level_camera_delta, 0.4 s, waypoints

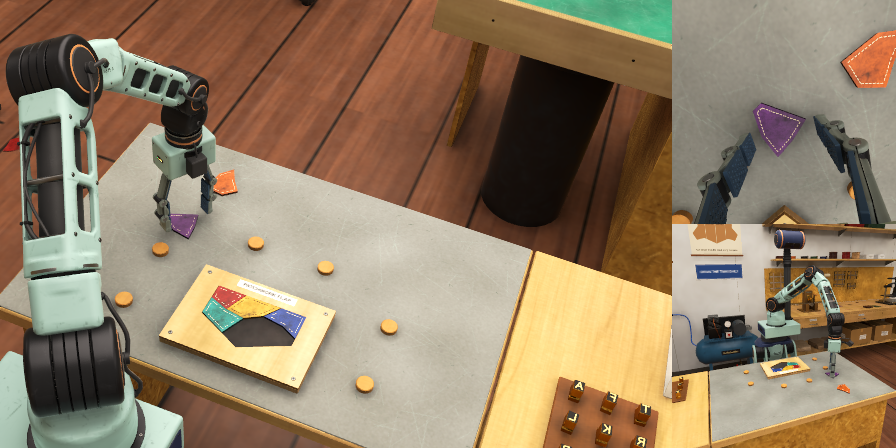R -159 1174 1159, 1 100 0, 78 0 62, 76. Base. Camera 1209, 7 71 70, 99 -10 0

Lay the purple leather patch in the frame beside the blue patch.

R500512500500500500493 B500500500
